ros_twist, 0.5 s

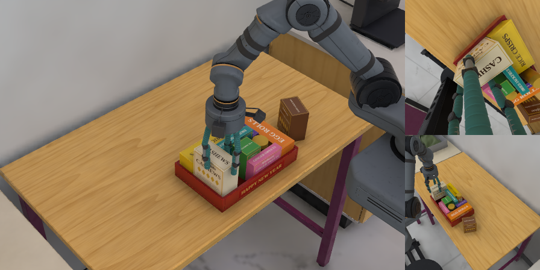R 455 275 137, -1 1 -100, 100 1 -1, 68. Base. Camera -321 1092 1216, 54 -52 -66, -68 -73 2

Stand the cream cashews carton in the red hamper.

twist: {linear: {x: -0.002, y: 0.004, z: -0.072}, angular: {x: 0.00, y: 0.00, z: 0.00}}
gripper: {position: 0.065}
cmd_vel: {linear: {x: 0.000, y: 0.000}, angular: {z: 0.000}}
